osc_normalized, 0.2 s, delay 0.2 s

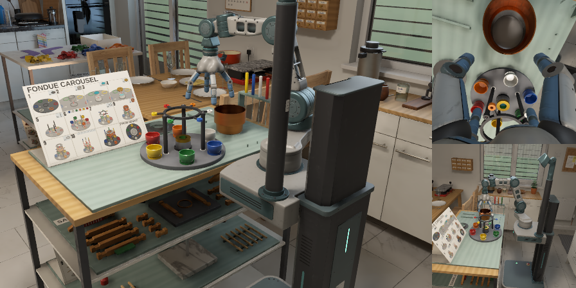R 493 -55 204, 0 0 -100, -86 50 0, 158, tips 0 -88 157, 89 0 157, 0 89 158, -89 0 157. Base. Camera -762 990 673, 70 -60 -39, -65 -76 1

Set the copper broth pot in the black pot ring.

[0.040, -0.271, -0.125, -0.007, -0.004, -0.105, -0.97, 0.000, 0.000, 0.000, 0.000, 0.000, 0.000, 0.000, 0.000, 0.000, 0.000, 0.000, 0.000, 0.000, 0.000, 0.000]
